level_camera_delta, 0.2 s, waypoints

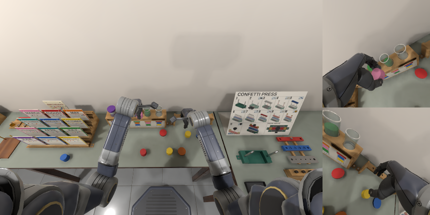R 136 643 392, 0 100 1, -4 -1 100, 50, tips 15 14 125, 24 79 126, 6 80 125, -10 40 65, -21 39 60. L -122 576 404, 0 100 0, 9 0 -100, 31, tips 15 -23 124, 24 -68 125, 7 -69 125, -10 -42 56, -22 -42 51. Base. Head 0 52. Camera 1588, 0 79 61, 100 0 0

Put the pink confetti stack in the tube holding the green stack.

R531538485499502500501t500499500i500500500m500500500r500500500l500500500 L527478537500500500486t501486497i499507498m500506498r499500500l500500500 E500500
